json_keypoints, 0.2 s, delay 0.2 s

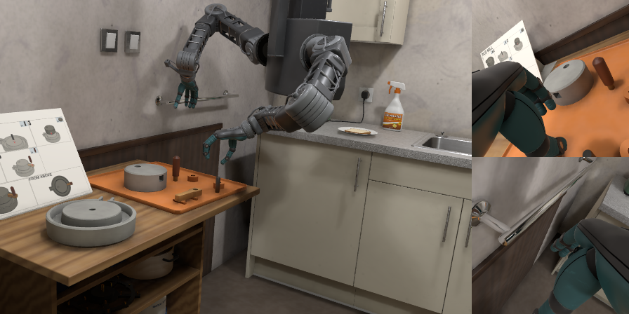R 302 -426 247, 19 -13 -97, -69 -72 -4, 96, tips 15 -12 123, 21 106 124, 4 106 125, -13 107 122. L 324 45 131, 28 -15 -95, -87 37 -32, 41, tips 15 -19 124, 21 -75 125, 4 -75 125, -12 -76 122. Base. Camera 941 1542 518, -41 -88 -23, -91 40 7
{"right": {"points": [278.6, -410.2, 363.5, 341.9, -384.2, 249.1, 261.8, -468.1, 244.6], "thumb": [14.9, -12.0, 123.1], "index": [21.1, 105.6, 124.2], "middle": [3.9, 106.3, 125.3], "ring": [-12.6, 106.7, 121.6]}, "left": {"points": [290.4, 63.5, 244.5, 297.7, 56.4, 121.1, 350.8, 34.2, 140.5], "thumb": [15.3, -19.3, 124.0], "index": [20.9, -74.6, 125.2], "middle": [4.1, -75.4, 125.1], "ring": [-12.4, -75.6, 121.7]}, "base": [0.0, 0.0, 0.000]}

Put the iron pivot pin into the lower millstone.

{"right": {"points": [278.5, -410.3, 363.5, 341.9, -384.2, 249.2, 261.8, -468.1, 244.6]}, "left": {"points": [270.0, 46.6, 207.5, 272.8, 44.3, 83.6, 327.1, 20.6, 100.7], "thumb": [15.4, -18.5, 124.1], "index": [20.9, -74.9, 125.2], "middle": [4.1, -75.6, 125.1], "ring": [-12.4, -75.2, 121.7]}}
